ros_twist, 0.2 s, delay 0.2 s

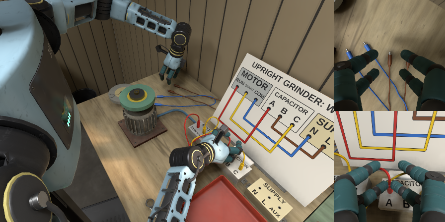R 527 -35 895, 83 30 -47, 33 -94 -1, 27, tips 19 -22 131, 19 22 131, -19 9 127, -19 -9 127. L 464 378 891, -16 20 -97, 76 65 1, 34, tips 19 25 130, 19 -25 131, -19 -26 131, -19 25 131. Base. Camera 216 -342 1453, 22 66 -72, 95 -33 -2

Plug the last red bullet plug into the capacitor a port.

right_twist: {linear: {x: -0.001, y: -0.003, z: -0.011}, angular: {x: 0.00, y: 0.00, z: 0.00}}
right_gripper: {position: 0.027}
right_thumb: {thumb_x: 0.000, thumb_y: 0.000, thumb_z: 0.000}
right_index: {index_x: 0.000, index_y: 0.000, index_z: 0.000}
right_middle: {middle_x: 0.000, middle_y: 0.000, middle_z: 0.000}
right_ring: {ring_x: 0.000, ring_y: 0.000, ring_z: 0.000}
left_twist: {linear: {x: 0.000, y: 0.000, z: 0.000}, angular: {x: 0.00, y: 0.00, z: 0.00}}
left_gripper: {position: 0.034}
left_thumb: {thumb_x: 0.000, thumb_y: 0.000, thumb_z: 0.000}
left_index: {index_x: 0.000, index_y: 0.000, index_z: 0.000}
left_middle: {middle_x: 0.000, middle_y: 0.000, middle_z: 0.000}
left_ring: {ring_x: 0.000, ring_y: 0.000, ring_z: 0.000}
cmd_vel: {linear: {x: 0.000, y: 0.000}, angular: {z: 0.00}}
